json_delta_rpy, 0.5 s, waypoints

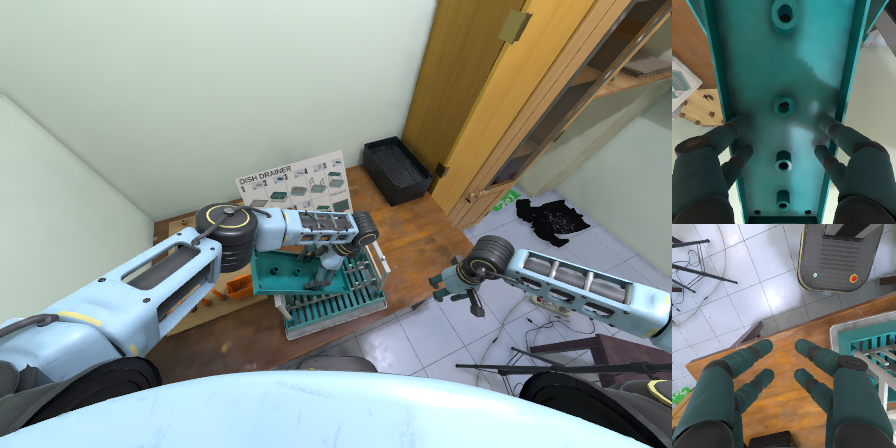R 334 -300 208, 0 0 -100, -9 100 0, 22, tips 19 -19 131, 19 19 131, -19 19 131, -19 -19 131. L 379 89 214, -23 65 -72, -94 -33 0, 69, tips 19 43 131, 19 -43 131, -19 -43 131, -19 43 131. Base. Camera 125 0 835, 57 2 -82, 3 -100 0

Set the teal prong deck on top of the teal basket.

{"right": {"position": {"x": -0.1, "y": -0.1, "z": 0.2}, "grip": 0.20, "thumb": {"thumb_x": 0.0, "thumb_y": 0.0, "thumb_z": -0.8}, "index": {"index_x": 0.0, "index_y": 0.6, "index_z": 0.0}, "middle": {"middle_x": 0.0, "middle_y": 0.2, "middle_z": 0.0}, "ring": {"ring_x": 0.0, "ring_y": -0.7, "ring_z": 0.0}}, "left": {"position": {"x": -0.2, "y": 1.2, "z": -1.1}, "rotation": {"roll": -0.1, "pitch": -0.1, "yaw": 0.0}, "grip": 0.83, "thumb": {"thumb_x": 0.0, "thumb_y": 13.5, "thumb_z": 0.0}, "index": {"index_x": 0.0, "index_y": -13.5, "index_z": 0.0}, "middle": {"middle_x": 0.0, "middle_y": -13.5, "middle_z": 0.0}, "ring": {"ring_x": 0.0, "ring_y": 13.5, "ring_z": 0.0}}, "base": {"forward": 0.1, "left": 0.0, "turn_left": 0.0}}
